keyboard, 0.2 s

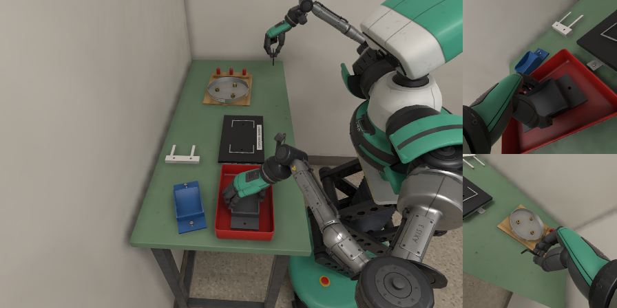R 171 521 1128, -1 100 0, -100 -1 7, 0, tips 15 39 124, 24 54 125, 6 53 125, -10 43 56, -22 41 51. L 32 663 476, -1 100 0, 100 1 -6, 75, tips 15 -3 125, 21 -93 125, 4 -94 125, -12 -93 121, -28 -91 109. Base. Camera 695, -1 71 71, 100 2 0

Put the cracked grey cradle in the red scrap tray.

L> z4 thumb 0 26 1 index 1 -17 0 middle 0 -6 0 ring 0 -5 0 little 0 -2 -1
